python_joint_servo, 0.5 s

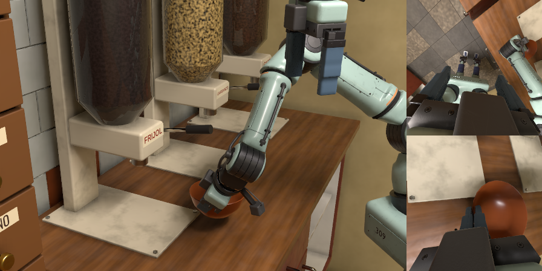R joints 14 39 23 106 -89 73 100, 432 -298 868, 15 -64 -76, -65 -64 41, 7. L joints -56 37 -36 38 0 115 24, 363 -5 1252, 0 0 -100, 0 -100 0, 94. Torso joints 324. Camera 772 663 1467, -30 -87 -38, -95 32 1
right.servo_j([0.245, 0.680, 0.406, 1.842, -1.545, 1.275, 1.744])
right.gripper.move(0.007)
left.servo_j([-0.979, 0.638, -0.626, 0.655, -0.002, 2.005, 0.424])
left.gripper.move(0.094)
torso.move(0.324)

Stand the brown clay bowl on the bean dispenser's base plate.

right.servo_j([0.275, 0.813, 0.422, 1.509, -1.677, 1.054, 1.241])
right.gripper.move(0.000)
left.servo_j([-0.976, 0.641, -0.625, 0.644, 0.000, 2.012, 0.423])
